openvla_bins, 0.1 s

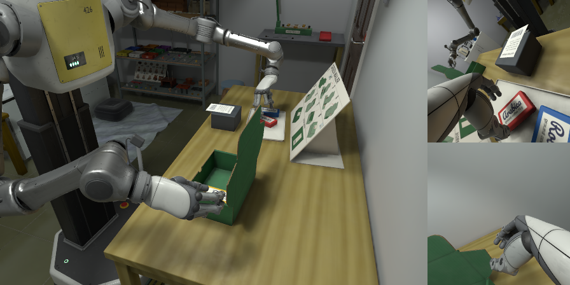R -6 114 654, 61 10 78, 71 37 -60, 30, tips 15 27 134, 25 74 136, 7 73 135, -11 44 71. L 234 -151 1304, 22 92 32, 69 -38 61, 65, tips 12 -10 134, 26 -92 135, 7 -91 135, -11 -44 71. Base. Camera 1403, 0 -84 -54

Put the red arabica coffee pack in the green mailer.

128 128 128 128 128 128 74 128 128 128 128 128 128 128 128 128 128 128 128 128 138 134 128 128 128 161 128 128 128 128 128 128 128 128 128 128 128 128 128 128 128
